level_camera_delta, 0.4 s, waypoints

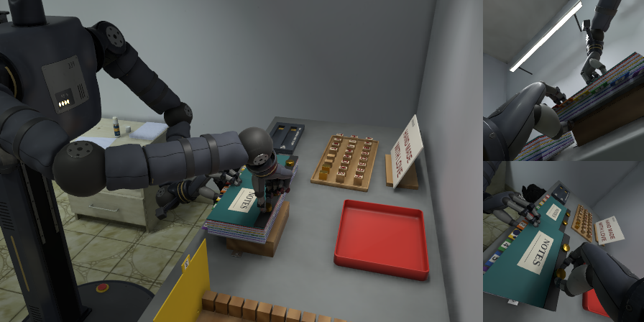R 49 540 851, 0 100 0, 42 0 91, 9, tips 16 30 124, 16 64 125, 6 44 63, -10 42 57, -22 41 51. L -27 585 992, 94 17 -30, -16 99 4, 34, tips 15 -21 124, 24 -71 125, 6 -71 125, -11 -43 55, -22 -42 51. Base. Camera 1433, -1 45 89, 100 2 0

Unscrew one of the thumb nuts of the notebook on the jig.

R500500500500505501505t500496500i500503500m500500501r500499500l500500502 L499500502501500502485t505453478i497522493m499520492r501500499l501500500 B500500500
